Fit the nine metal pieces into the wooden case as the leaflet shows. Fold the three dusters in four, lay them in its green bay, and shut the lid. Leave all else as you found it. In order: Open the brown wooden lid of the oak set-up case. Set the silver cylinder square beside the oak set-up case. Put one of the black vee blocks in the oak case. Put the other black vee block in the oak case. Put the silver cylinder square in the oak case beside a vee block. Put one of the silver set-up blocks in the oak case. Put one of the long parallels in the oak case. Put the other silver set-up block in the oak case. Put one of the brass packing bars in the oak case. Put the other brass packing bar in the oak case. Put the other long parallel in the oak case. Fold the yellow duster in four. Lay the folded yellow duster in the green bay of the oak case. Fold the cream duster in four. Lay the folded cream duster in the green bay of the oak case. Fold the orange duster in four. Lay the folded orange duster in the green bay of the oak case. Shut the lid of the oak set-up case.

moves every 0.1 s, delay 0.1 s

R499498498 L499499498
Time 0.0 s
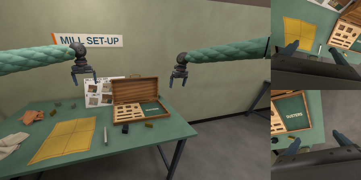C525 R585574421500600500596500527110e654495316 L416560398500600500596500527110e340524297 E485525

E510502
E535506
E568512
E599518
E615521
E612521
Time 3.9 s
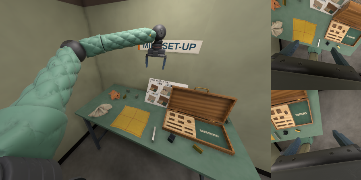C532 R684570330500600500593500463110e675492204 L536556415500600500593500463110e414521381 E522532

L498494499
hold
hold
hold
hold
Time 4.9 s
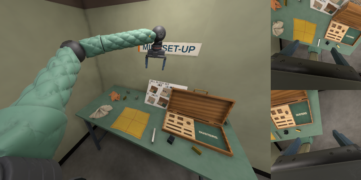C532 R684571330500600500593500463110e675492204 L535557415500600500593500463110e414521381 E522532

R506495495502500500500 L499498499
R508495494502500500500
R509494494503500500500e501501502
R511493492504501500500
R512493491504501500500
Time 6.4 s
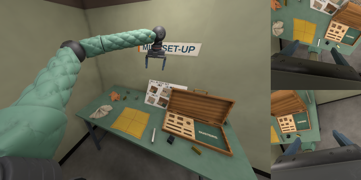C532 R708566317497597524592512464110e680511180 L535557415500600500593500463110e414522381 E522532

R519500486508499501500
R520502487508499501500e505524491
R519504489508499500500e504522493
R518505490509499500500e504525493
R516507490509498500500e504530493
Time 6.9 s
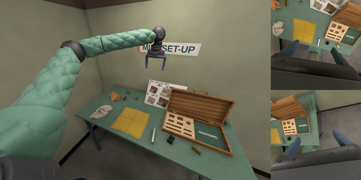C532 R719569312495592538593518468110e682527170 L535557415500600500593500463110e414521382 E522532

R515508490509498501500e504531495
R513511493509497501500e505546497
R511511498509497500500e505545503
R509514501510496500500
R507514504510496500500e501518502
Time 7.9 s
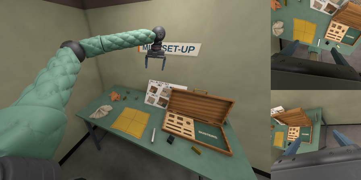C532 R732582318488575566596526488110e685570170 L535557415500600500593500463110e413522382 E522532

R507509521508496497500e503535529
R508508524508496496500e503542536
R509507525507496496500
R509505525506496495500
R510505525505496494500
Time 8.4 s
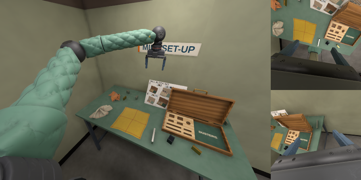C532 R737587330487566574598521499110e686582180 L535557415500600500593500463110e413522381 E522532

R510504526504496494500
R511503526503496494500
R512503526503496494500e500517546
R513503526502497493500
R514501524501497493500
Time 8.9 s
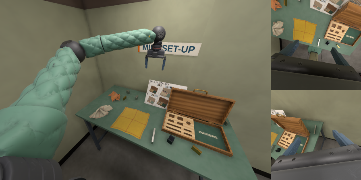C532 R744590344487563577599511508110e686594197 L535557415500600500593500463110e413522381 E522532

R514502524499497493500
R515501523498497494500
R514501522498498494500
R513500521498498494500
R511501521497497494500
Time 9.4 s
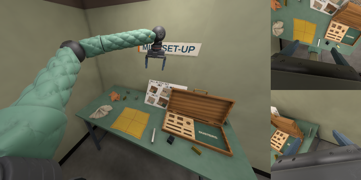C532 R752592357490566575599500513110e686596216 L535557415500600500593500463110e413521381 E522532

R508501520496496494500
R505503521495495495500
R500504521495494496500
R496504523495493496500e494486546
R492506523494492496500e493485546
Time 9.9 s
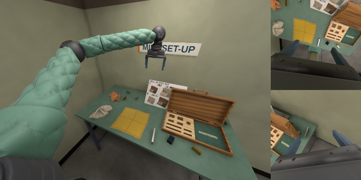C532 R755595370488573568597493524110e684591237 L535557415500600500593500463110e413521381 E522532

R488507522494491497500e493483545
R484508521494490499500e491483544
R482507519494489499500e490482544
R481507518494489499500e489481544
R480506517494488499500e487480544
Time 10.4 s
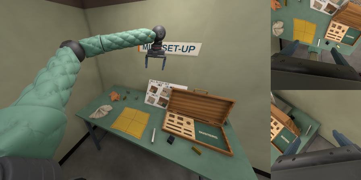C532 R749599380480579557591493541110e682585249 L535557414500600500593500463110e413521380 E522532

R481504514495489499500e488480541
R482501512495490499500e487479540
R484499510496490499500e487478540
R485497509496491499500e485480541
R487495506497492499500e486481538
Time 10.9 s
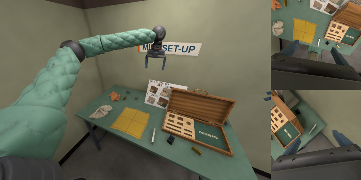C532 R741602387471584545581497558110e679576261 L535557414500600500593500463110e413521380 E522532

R487493506497492499500e484480537
R490493503497493499500e485478536
R490493503497494500500e483479535
R491491502498494500500e483480533
R492491501499495499500e483484532 Le511505504
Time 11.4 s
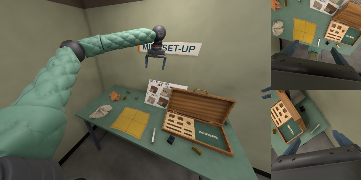C532 R736599390466587537573500568110e677568269 L535556414500600500593500463110e413520380 E522532

R493490500499496499500e483487530
R493492500499496499500e483485530
R494496499499497499500
R495493499499498499500
R495494499499498500500
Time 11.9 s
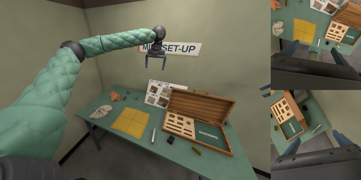C532 R735596391465588532568500573110e675564272 L535557414500600500593500463110e413522380 E522532

R495495499
R495497498500499500500
hold
hold
R497498498
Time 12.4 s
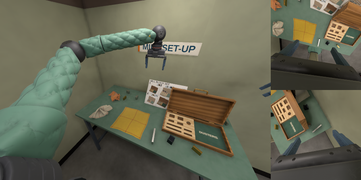C532 R734595391465588531567500575110e675563274 L535557414500600500593500463110e413521380 E522532

hold
hold
R496498497
R496498496 B502500500
R496498494 B504500500
R496498494 B506500500
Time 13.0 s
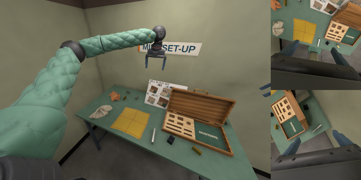C532 R734595391465588531567500575110e675563273 L535557414500600500593500463110e413522380 E522532

R495499493 B507500500
R494498492 B508500500
R494498490 B510500500
R494497488 B511500500
R494498487 B512500500
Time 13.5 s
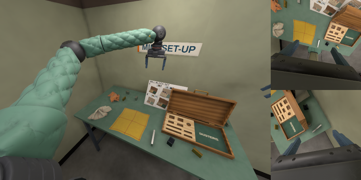C532 R732595387465588531567500575110e678566267 L535557414500600500593500463110e413522380 E522532

R493497486 B513500500
R492498486 B514500500
R492498485e502501496 B515500500
R492498484 B516500500
R493497484 B517500500
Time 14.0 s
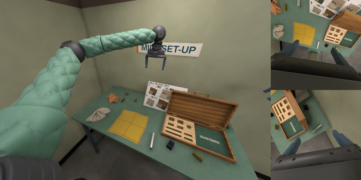C532 R729595381465588531567500574110e682569256 L535557414500600500593500463110e413522380 E522532

R492498483 B518500500
R491498484 B517500500
R492498483 B517500500
R491497481 B518500499
R492498482 B518500499
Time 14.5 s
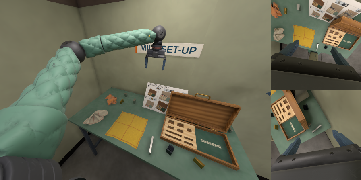C532 R726595372465588531567500574110e685571244 L535557414500600500593500463110e413522380 E522532

R492498483 B518500500
R492498484 B517500500
R491498484500500500500 B516500500
R493497484 B515500500
R492497484 B515500500
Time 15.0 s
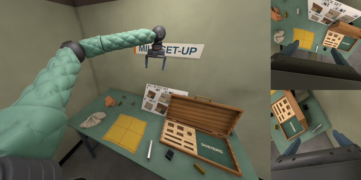C532 R723595364465588531567500574110e688573233 L535557414500600500593500463110e413522380 E522532

R493498486 B514500500
R493498488 B513500500
R494498489 B512500500
R495498490 B511500500
R495498490e500499502 B510500500
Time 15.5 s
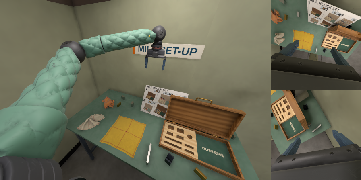C532 R720595358465588531567500574110e689573226 L535557414500600500593500463110e413522380 E522532

R496498492 B508500500
R496497493 B506500500
R496497494 B505500500
R496498496 B503500500
hold
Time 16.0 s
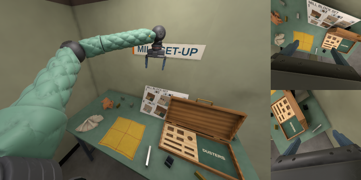C532 R719595355465588531567500574110e690572222 L535557414500600500593500463110e413522380 E522532

R498498499
hold
hold
hold
L502500498500498500500
R498498499 L507502497500495500495
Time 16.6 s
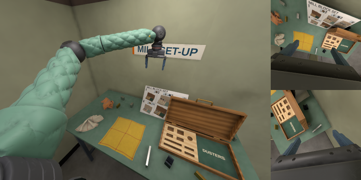C532 R719595355465588531567500574110e690572222 L535557415500600500593500463110e413522381 E522532

L514503495500492500500
L519504494500490500490
L525506492500487500500
L529508491500485500495
L530508490500484499500
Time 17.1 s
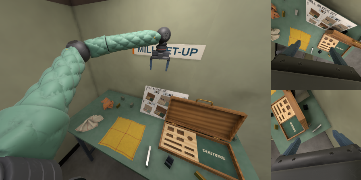C532 R719595355465588531567500574110e690572222 L544559412499600500597501477100e421521382 E522532

L530508490501484499495e536499504
L529507491501484500500
L530506491500484500495
L530507490500484499500
L531508490500484499495
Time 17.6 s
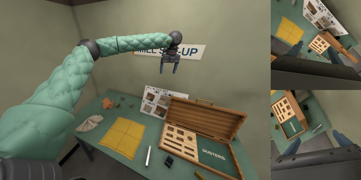C532 R719595355465588531567500574110e690572222 L560564408499600500600501506085e435520384 E522532

L530508491500484500500
L530508491500484500495
L530507490501484499500e540502499
L530507491501484499495e541502498
L530506491500484499500e541503497
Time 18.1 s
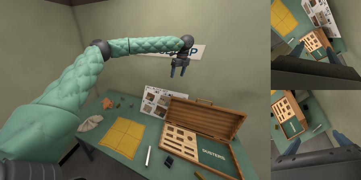C532 R718595355465588531567500574110e690572222 L577569404499600500594501534075e450520384 E522532

L530508490500484500495
L530507490500484500500
L531508490500484500495
L530507491500484499500
L530508491500484499495
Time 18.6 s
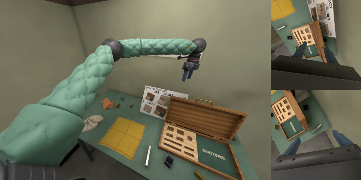C532 R718595355465588531567500574110e690572222 L593573399499600500580501560060e466520382 E522532

L530507491501484499500
L530508490501484500495
L530507490500484500500
L530508490500484500495
L529510491500484499500e542508487
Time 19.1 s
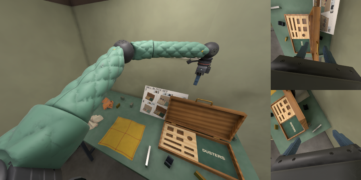C532 R718595355465588531567500574110e689572222 L610578395499600500560501580050e482521378 E522532

L527513491501485499500e541510487
L525519491501490499500
L525527490
L521529491500499500500
L516526492
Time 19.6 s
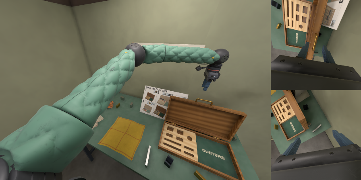C532 R718595355465588531567500574110e689572222 L624588391500600500542500591045e497525374 E522532

L511520494
L507514495
L502506498
L499501499
hold
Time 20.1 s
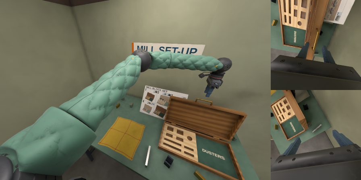C532 R717595355465588531567500574110e689572222 L630598388500600500542500591045e503531372 E522532

hold
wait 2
L498497499
L497497498
hold
L497498499
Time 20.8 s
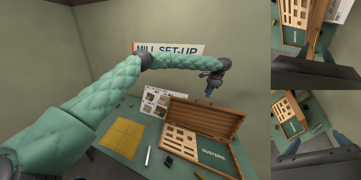C532 R717595355465588531567500574110e689572222 L630598388500600500542500591045e503531372 E522532

hold
hold
L498501499500500500497
L498506499
L498511499500500500496
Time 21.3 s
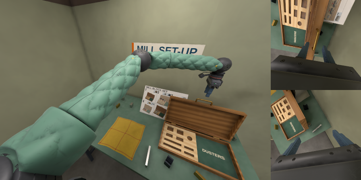C532 R718595355465588531567500574110e689572222 L630598388500600500542500591044e503531372 E522532

L499515499500500499495
L499520499500500499495
L498522499500500500494
L498521499
L499517499
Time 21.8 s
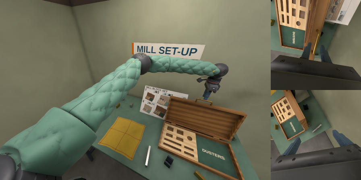C532 R718595355465588531567500574110e689572222 L630607388500600500542500591031e503536373 E522532

L499513499
L498509499
L498503499
L498500499
hold
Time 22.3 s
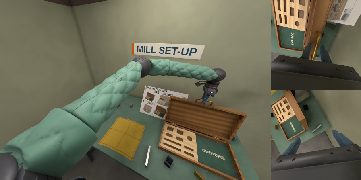C532 R717595355465588531567500574110e689572222 L630614388500600500542500591031e504539373 E522532

L498498499500500499495
hold
hold
L499498499500500500495
hold
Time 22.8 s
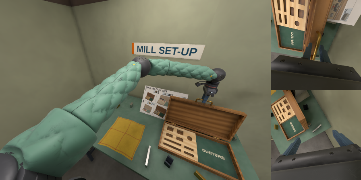C532 R718595355465588531567500574110e689572222 L630614388501600500542500591026e503540374 E522532

L498498499500500500495
hold
L498498500500500500495
hold
L498499499500500500497
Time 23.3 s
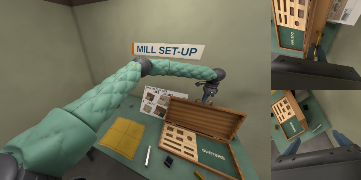C532 R718595355465588531567500574110e689572222 L630614388500600500542500591011e503540374 E522532

hold
hold
hold
L498499498500500500497
L498499498500500500505
hold
hold
L498499499
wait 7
L497498496501499500500
L496497493502499499500
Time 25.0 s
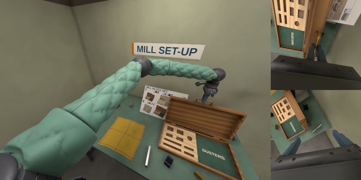C532 R718595355465588531567500574110e689572222 L630614388500600500542500591010e503540374 E522532

L494496489503499499500
L492496485504499499500
L491495481504499498500
L490495479505499497500
L489496478505500497500e499492499
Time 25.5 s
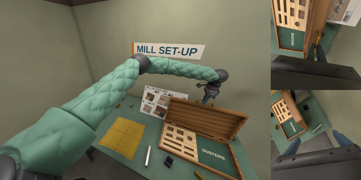C532 R718595355465588531567500574110e689572222 L628612383502600506542494591010e500535375 E522532

L489496477505500497500
L490497478505499497500
L490498478505499497500
L490499478505499497500
L490499478505499497500
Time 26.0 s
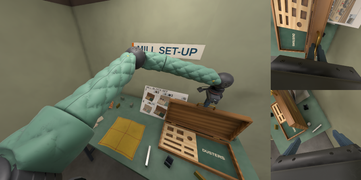C532 R718595355465588531567500574110e689572222 L623611372507598516541483589010e495527375 E522532

L490500478504499497500
L490501477505500497500
L490502478505500497500
L490502478505499497500
L490503478505499497500
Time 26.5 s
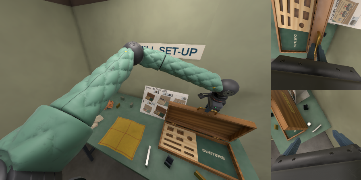C532 R718595355465588531567500574110e690572222 L618612361511596525540472587010e493522375 E522532

L491504479505500497500
L492504481504500497500
L493503484503500498500
L495502488502500498500
L496501491502500498500
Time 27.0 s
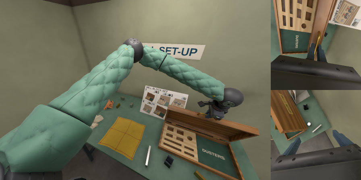C532 R718595355465588531567500574110e690572222 L614615352515593533539464585010e494519374 E522532

hold
hold
L500498499
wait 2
L499499496e507503498
L498500493501499499500e509502497
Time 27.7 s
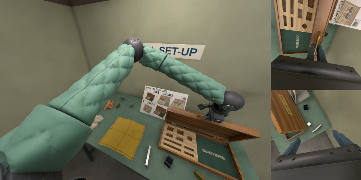C532 R718595355465588531567500574110e689572222 L613615350516592535539461584010e494518373 E522532

L496501490503499498500
L495503486504500498500
L494505483504500497500
L493506481504500497500
L492508481505500497500
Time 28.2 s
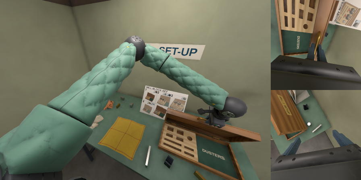C532 R718595355465588531567500574110e689572222 L611618344518590540538456582010e496516372 E522532

L492509480506500497500
L492509481505500497500
L493510481505500497500
L493510482505500496500
L493511482506500496500e519507492
